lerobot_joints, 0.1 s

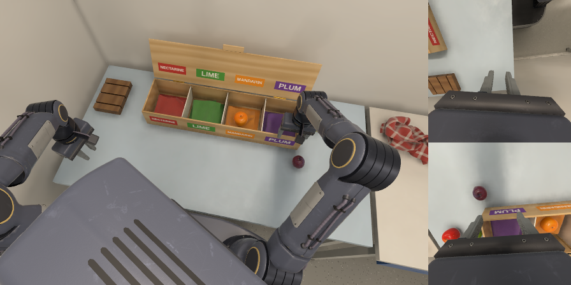R joints 1 37 -3 89 -22 55 10, 517 -255 148, 0 0 -100, 0 100 0, 76. L joints 25 -6 -5 117 -20 61 56, 281 401 242, 0 -1 -100, -98 20 0, 26. Torso joints 567. Base. Camera 37 -58 1003, 42 8 -90, 19 -98 0
{"right_j1.pos": 1.2, "right_j2.pos": 36.8, "right_j3.pos": -3.1, "right_j4.pos": 89.1, "right_j5.pos": -22.2, "right_j6.pos": 54.6, "right_j7.pos": 9.5, "right_grip.pos": 69, "left_j1.pos": 25.0, "left_j2.pos": -6.2, "left_j3.pos": -5.4, "left_j4.pos": 116.7, "left_j5.pos": -20.0, "left_j6.pos": 60.7, "left_j7.pos": 56.3, "left_grip.pos": 24, "t1.pos": 567.1, "forward.pos": 0.0, "left.pos": 0.0, "turn_left.pos": 0.0}

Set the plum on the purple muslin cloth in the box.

{"right_j1.pos": 3.8, "right_j2.pos": 34.9, "right_j3.pos": -3.6, "right_j4.pos": 92.0, "right_j5.pos": -22.4, "right_j6.pos": 52.7, "right_j7.pos": 7.1, "right_grip.pos": 69, "left_j1.pos": 25.0, "left_j2.pos": -6.2, "left_j3.pos": -5.4, "left_j4.pos": 116.7, "left_j5.pos": -20.1, "left_j6.pos": 60.7, "left_j7.pos": 56.3, "left_grip.pos": 24, "t1.pos": 567.1, "forward.pos": 0.0, "left.pos": 0.1, "turn_left.pos": 0.0}
